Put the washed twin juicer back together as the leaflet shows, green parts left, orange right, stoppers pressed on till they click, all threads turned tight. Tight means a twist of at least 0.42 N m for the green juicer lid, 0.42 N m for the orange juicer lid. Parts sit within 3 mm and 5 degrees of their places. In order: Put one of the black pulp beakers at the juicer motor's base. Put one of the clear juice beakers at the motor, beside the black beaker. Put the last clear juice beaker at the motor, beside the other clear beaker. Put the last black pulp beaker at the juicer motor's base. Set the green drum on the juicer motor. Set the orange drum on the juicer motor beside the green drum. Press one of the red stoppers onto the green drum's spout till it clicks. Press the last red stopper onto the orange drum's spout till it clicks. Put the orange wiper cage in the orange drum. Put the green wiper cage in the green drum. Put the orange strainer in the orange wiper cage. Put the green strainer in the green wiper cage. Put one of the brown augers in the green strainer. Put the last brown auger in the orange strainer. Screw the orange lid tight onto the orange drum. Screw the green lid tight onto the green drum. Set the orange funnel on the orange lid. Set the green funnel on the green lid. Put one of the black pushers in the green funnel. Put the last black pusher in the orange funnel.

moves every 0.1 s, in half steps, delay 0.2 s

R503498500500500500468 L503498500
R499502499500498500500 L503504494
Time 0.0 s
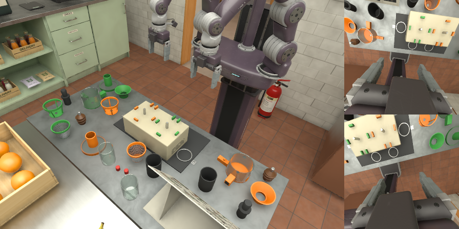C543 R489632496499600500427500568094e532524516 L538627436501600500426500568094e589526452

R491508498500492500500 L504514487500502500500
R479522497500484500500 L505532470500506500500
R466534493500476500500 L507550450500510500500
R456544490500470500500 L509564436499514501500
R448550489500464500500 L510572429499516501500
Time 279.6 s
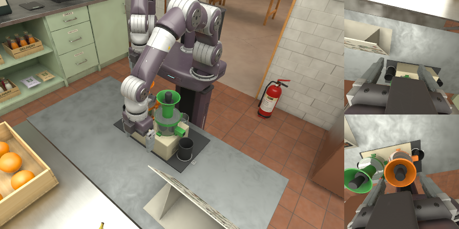C543 R471636456500600500423500564094e473533508 L478652373499600500423499563093e511555420

R417482557
R419484554
R428488548
R441494539
R459498528
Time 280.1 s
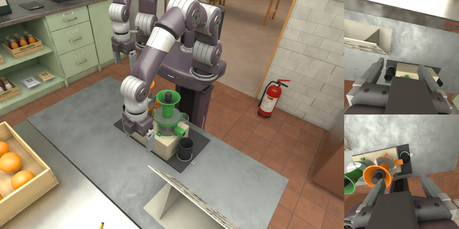C543 R451631469501600499423501564094e470531519 L478652373499600501423499563093e511555420

R474500520
R487500512
R495498506501500501500
hold
hold
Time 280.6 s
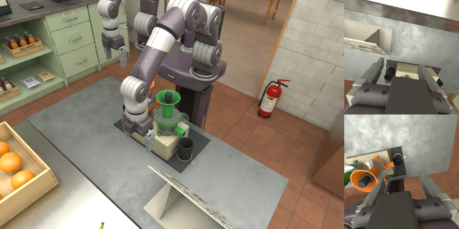C543 R441631475500600500423500564094e469531521 L478652373499600501423499563093e511555420

hold
R500500503
hold
L499498504
hold
hold
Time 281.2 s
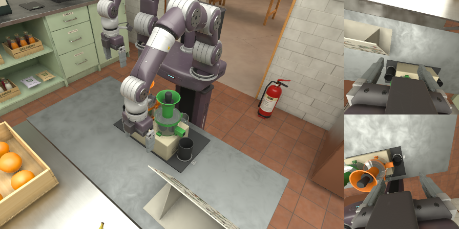C543 R440631475500600500423500564094e469531521 L478652373499600500423499563093e511555420

R501498501
hold
hold
hold
hold
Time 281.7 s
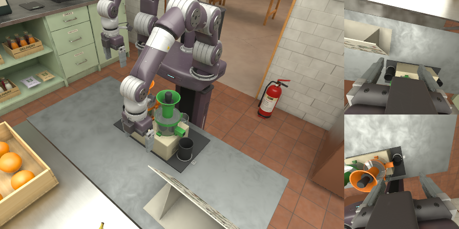C543 R440631475500600500423500564094e469531521 L477652373500600501423499563093e511555420

L500498503
hold
hold
hold
hold
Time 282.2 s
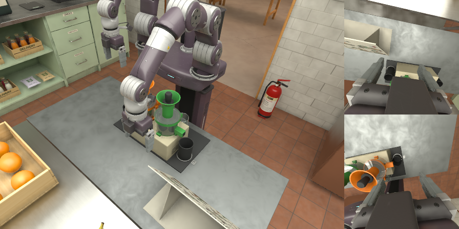C543 R440631475500600500423500564094e469531521 L477652373499600500423499563093e511555420

done
